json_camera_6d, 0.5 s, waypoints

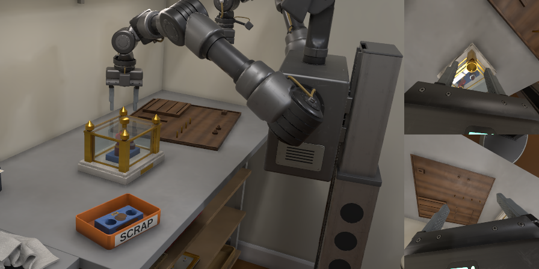R 66 -254 1670, -8 93 34, 22 35 -91, 110. L -248 -89 1510, -8 93 35, 98 2 19, 60. Base. Camera 1423, 8 -93 -35
{"right": {"position": [0.066, -0.254, 1.670], "rotation": [0.971, -0.001, 0.237, 0.222, 0.355, -0.908], "gripper": 0.110}, "left": {"position": [-0.248, -0.089, 1.510], "rotation": [-0.174, -0.356, 0.918, 0.981, 0.016, 0.192], "gripper": 0.060}, "base": [0.000, 0.000, 0.000]}

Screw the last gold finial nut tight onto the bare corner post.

{"right": {"position": [0.066, -0.254, 1.670], "rotation": [0.971, 0.000, 0.237, 0.222, 0.355, -0.908], "gripper": 0.110}, "left": {"position": [-0.197, -0.115, 1.457], "rotation": [-0.176, -0.356, 0.918, 0.981, 0.015, 0.193], "gripper": 0.060}, "base": [0.000, 0.000, 0.000]}
